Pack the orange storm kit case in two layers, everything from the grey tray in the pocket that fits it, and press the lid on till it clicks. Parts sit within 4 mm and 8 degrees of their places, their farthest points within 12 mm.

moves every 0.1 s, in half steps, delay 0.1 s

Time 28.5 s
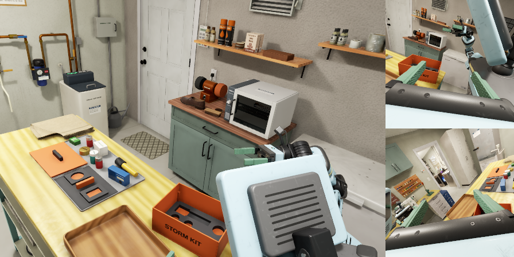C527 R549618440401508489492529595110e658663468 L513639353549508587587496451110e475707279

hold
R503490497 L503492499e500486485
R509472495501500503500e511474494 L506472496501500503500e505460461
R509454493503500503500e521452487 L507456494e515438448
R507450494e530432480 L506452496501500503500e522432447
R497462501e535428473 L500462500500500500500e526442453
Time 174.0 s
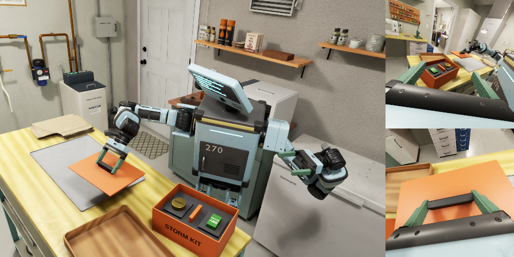C527 R419684496460572443419501558100e418656601 L607645476402508484483496599110e682706522

R606488476500496500500
R607492480501496498500
R606490481500496500500
R608490482500496500500e517458416
R609490484500496500500e524456411
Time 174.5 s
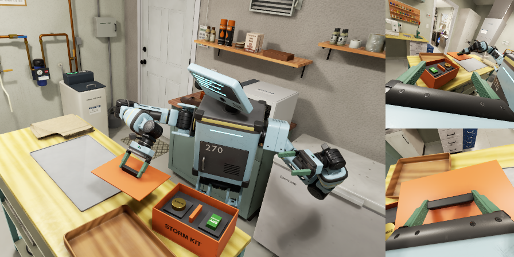C527 R448682490462572442417501556100e419646581 L607645476402508484483496598110e682706522

R608490485500496500500e534456409
R606492484501496498500e542458408
R606488484498496499500e552458408
R608492485500496500500e559462409
R608492485501494498500e570466412
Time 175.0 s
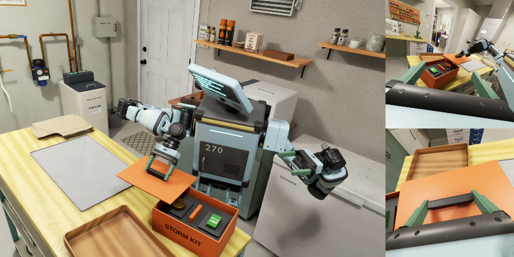C527 R477680485464572441416502554100e430634555 L607645476402508484483496599110e682706522

R606494484e572470419
R598502488500496500500e575480424
R584502489e565486440
R563510492e550494455
R541512495498498499500
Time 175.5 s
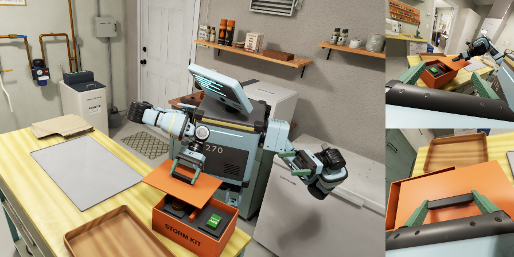C527 R505680482466573440414502551100e450627533 L607645476402508484483496598110e682706522

R518512497
R506506499
R502502501
hold
hold
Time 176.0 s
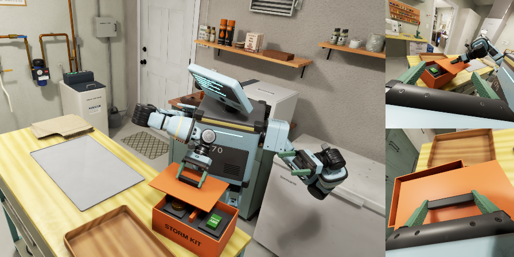C527 R510683481467572440414503551100e454628529 L607645476402508484483496599110e682706522

R500498500
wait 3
R508498484
R516500461
R524502445
R528502435
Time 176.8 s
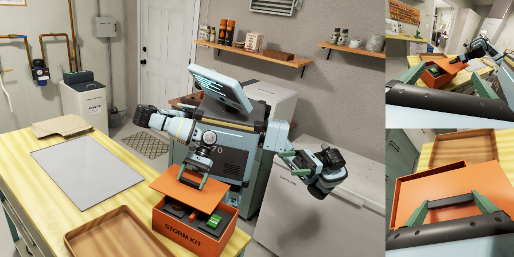C527 R512683477467573440414502551100e457629527 L607645476402508484483496599110e682706522

R530502432500500500500
R528502435e542506475
R523504444e535504480
R518506456
R510510475
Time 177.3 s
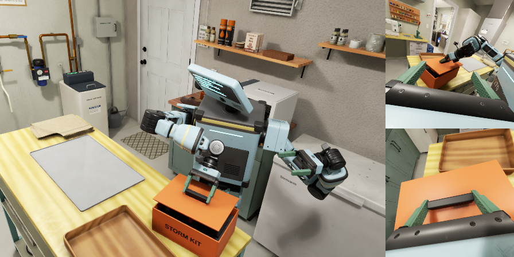C527 R519685459466573440414502551100e467631520 L607645476402508484483496598110e682706522

R505512491
R500514500
R497512500
R493506499
R490504497
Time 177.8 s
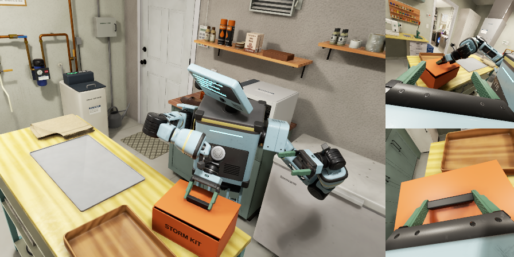C527 R520689455467573440414502551100e469634518 L607645476402508484483496599110e682706521

R493504499499500504500
R497506500498500506500
R502506501496500507500
R503506503
hold
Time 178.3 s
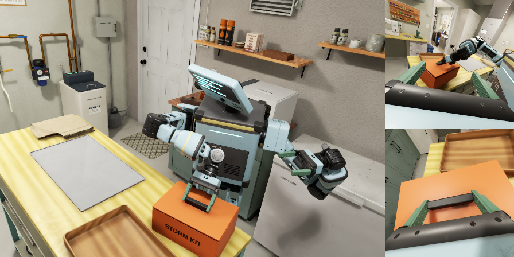C527 R519691455464570439414500550100e469635518 L607645476402508484483496598110e682706521

hold
R500498500
R500498500499500502500
hold
hold
R500502500
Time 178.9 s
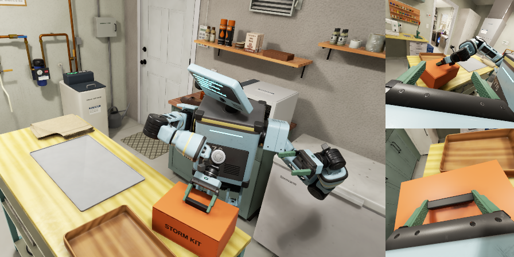C527 R519691455464570438413499550100e470635517 L607645476402508484483496599110e682706521

R500508500
R500514500
R500522500
R500532500
R500540500
